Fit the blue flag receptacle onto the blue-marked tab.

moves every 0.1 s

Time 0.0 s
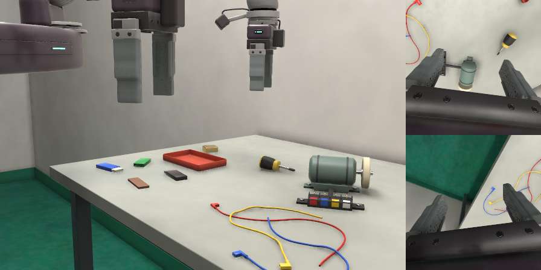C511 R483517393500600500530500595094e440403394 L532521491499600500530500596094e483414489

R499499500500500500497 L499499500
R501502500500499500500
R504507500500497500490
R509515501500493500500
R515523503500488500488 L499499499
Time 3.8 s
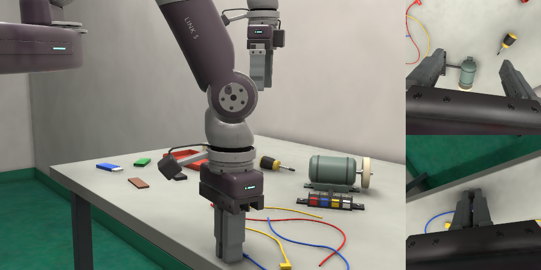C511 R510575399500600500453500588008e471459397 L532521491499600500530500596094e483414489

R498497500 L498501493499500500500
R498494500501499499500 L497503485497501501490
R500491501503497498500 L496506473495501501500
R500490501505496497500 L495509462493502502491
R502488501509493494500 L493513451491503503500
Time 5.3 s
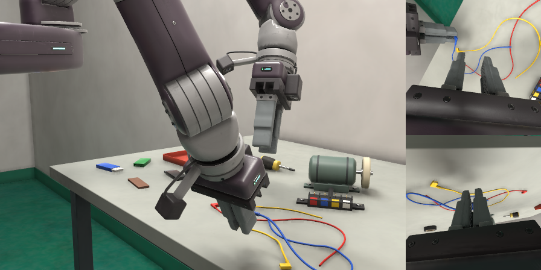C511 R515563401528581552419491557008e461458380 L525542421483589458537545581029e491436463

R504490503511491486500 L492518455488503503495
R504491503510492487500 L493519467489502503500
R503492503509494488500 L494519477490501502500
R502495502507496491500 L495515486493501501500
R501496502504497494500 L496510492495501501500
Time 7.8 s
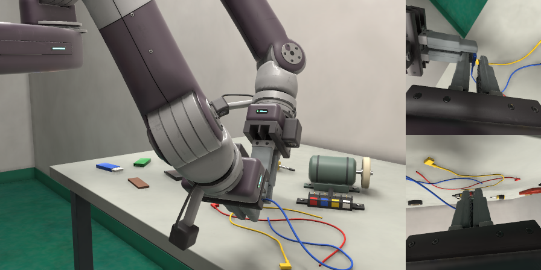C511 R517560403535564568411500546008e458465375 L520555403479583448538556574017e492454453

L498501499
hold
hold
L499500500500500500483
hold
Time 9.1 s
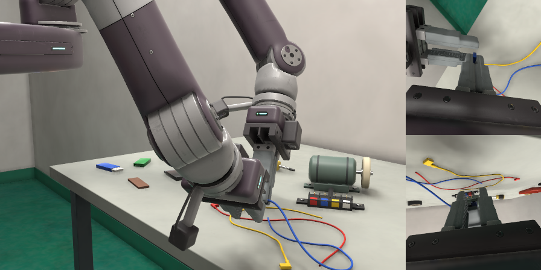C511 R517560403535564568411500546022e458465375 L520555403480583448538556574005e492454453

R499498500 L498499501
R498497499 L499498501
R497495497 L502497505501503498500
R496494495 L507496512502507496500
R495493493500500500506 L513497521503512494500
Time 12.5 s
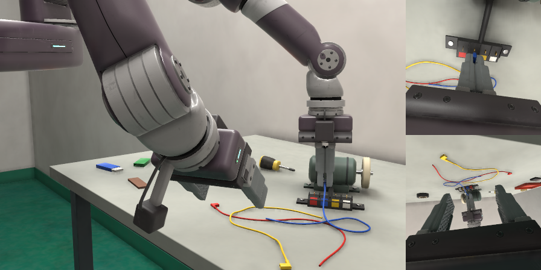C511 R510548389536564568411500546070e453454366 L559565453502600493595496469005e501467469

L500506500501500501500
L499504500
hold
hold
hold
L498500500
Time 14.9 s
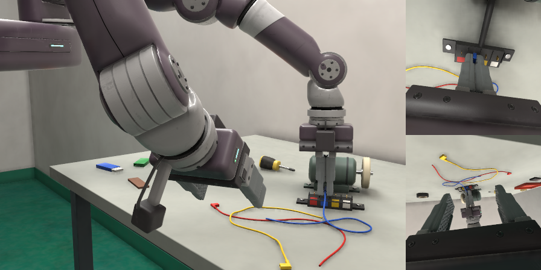C511 R509548389536564568411501546070e453454366 L559569453501600494595497470005e500477469

L498512501
L498512501
hold
hold
hold
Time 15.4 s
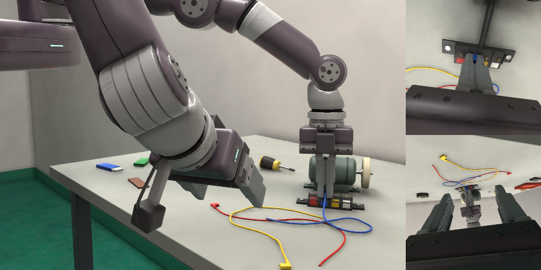C511 R509548389536564568411501546070e453454366 L559570453501600495595497470005e500479469

L498505501
L499499501499500500510
L499498500499500500508
hold
hold
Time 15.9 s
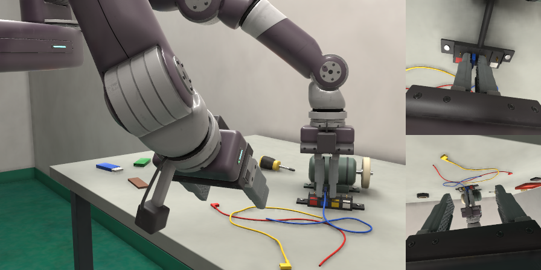C511 R510548389536564568411500546070e453454366 L559570453501600494595497470013e500476469

hold
L498497501
L498495501
L499491501501500500500
L498489500502500500500
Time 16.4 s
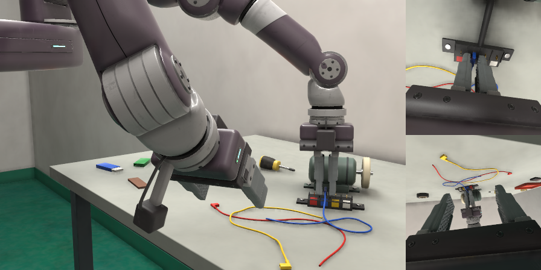C511 R510548389536564568411500546070e453454366 L559568453501600494595497470013e500473469

L497490499502500499500
L498493499502500499500
L499496500
hold
hold
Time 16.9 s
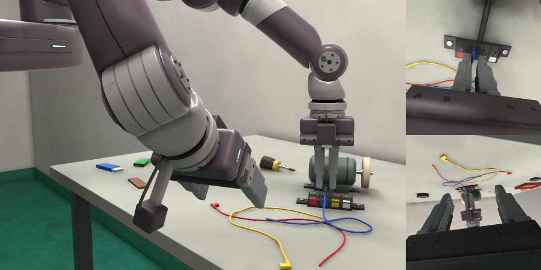C511 R510548389536564568411500546070e453454366 L559565452502600497595497470013e501470468

L498499501500500500487
hold
hold
hold
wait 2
L498501500
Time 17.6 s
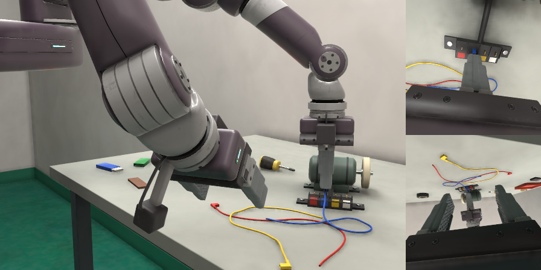C511 R510548389536564568411500546070e453454366 L559565453502600497595497470000e501470468

L498503501
L498505501
L498506502
L497508502
L496511502
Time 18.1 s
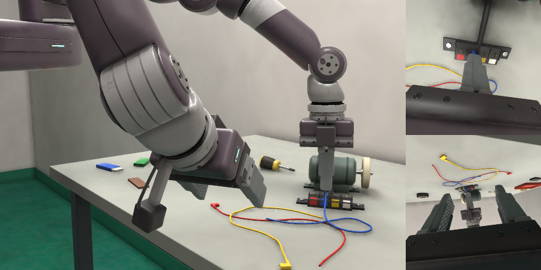C511 R509548389536564568411501546070e453454366 L559566453503600497595496470000e500472468

L496513502
L495515502
L495517502
L494519502
L494520502
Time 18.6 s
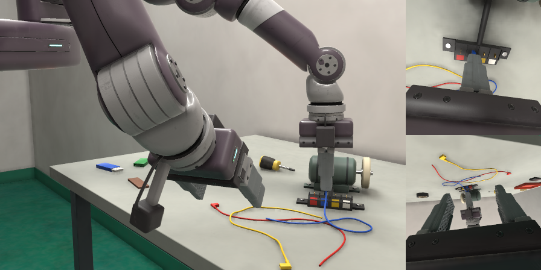C511 R509548389536564568411501546070e453454366 L559566453504600497595495470000e500473468

L494521502
hold
hold
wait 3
L493521503
L492521503
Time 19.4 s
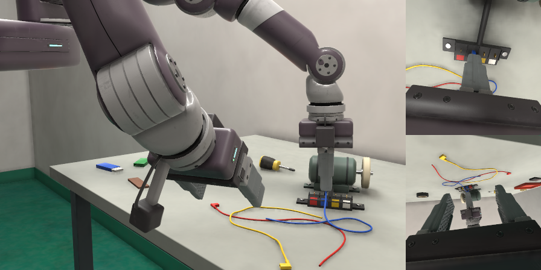C511 R509548389536564568411501546070e453454366 L559566453505600497595495469000e500473468

hold
hold
hold
hold
L494512502
L495508501
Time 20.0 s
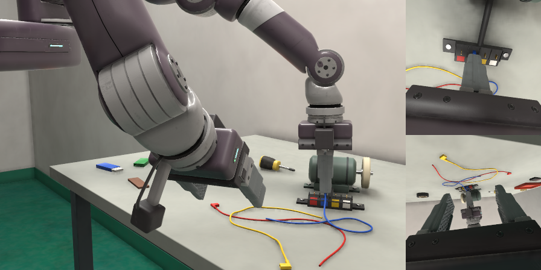C511 R509548389536564568411501546070e453454366 L559567453504600498595495470000e500473468

L496503500
L498499500499500502513
hold
L498499500
hold
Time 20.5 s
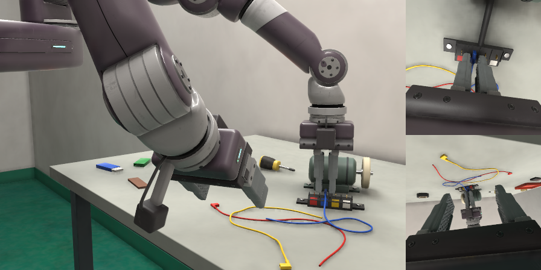C511 R510548389536564568411500546070e453454366 L559567453502600497595497470013e500473468

hold
L498500500
L498502500
L498504501
L499504501
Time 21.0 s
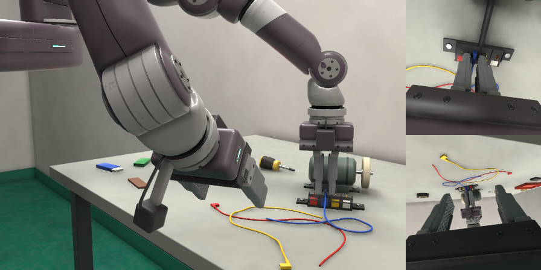C511 R510548389536564568411500546070e453454366 L559568453502600497595497470013e500474468

hold
L498500500
hold
L498499500500500500487
hold
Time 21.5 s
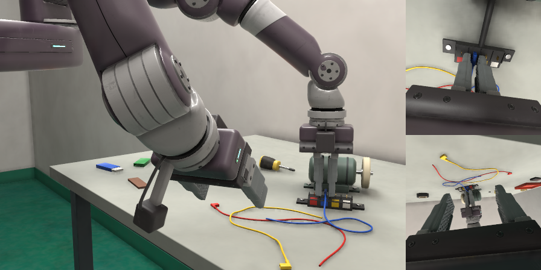C511 R510548389536564568411500546070e453454366 L559569453502600497595497470005e500475468

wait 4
L499498501
L499497501
hold
L499496500500500499500
hold
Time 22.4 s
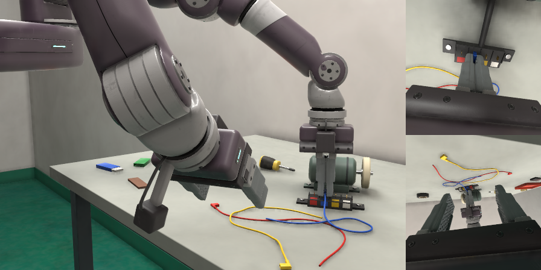C511 R510548389536564568411500546070e453454366 L559569453502600497595498470005e500474468

hold
hold
L499497501
L499498501500500499510
L499498500500500499508
hold
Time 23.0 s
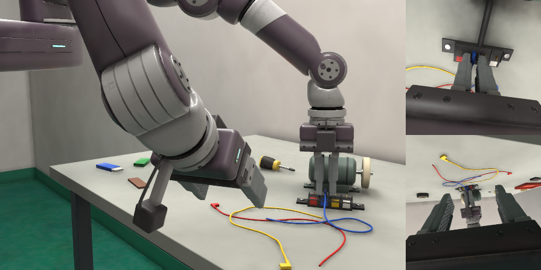C511 R509548389536564568411500546070e453454366 L559568453503600497595496470013e500474468

hold
hold
L498497501
L497494501500500500505
L496488501
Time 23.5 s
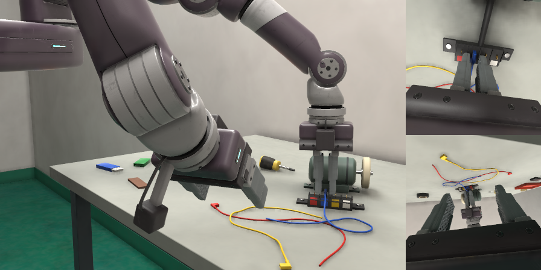C511 R510548389536564568411500546070e453454366 L559567453503600497595497470018e500472468

L495483502500500500521
L491477503
L486473504500500501518
L483470504
L483471504500500500507
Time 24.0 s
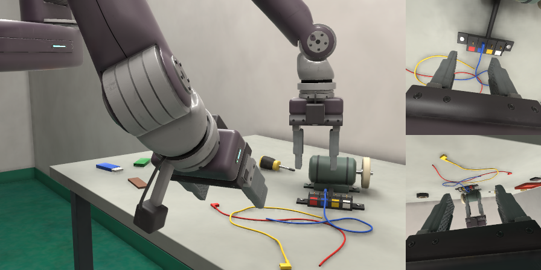C511 R510548389536564568411500546070e453454366 L553555454503600496595496470060e500454468

L487479503
L491486502
L495493501
hold
hold
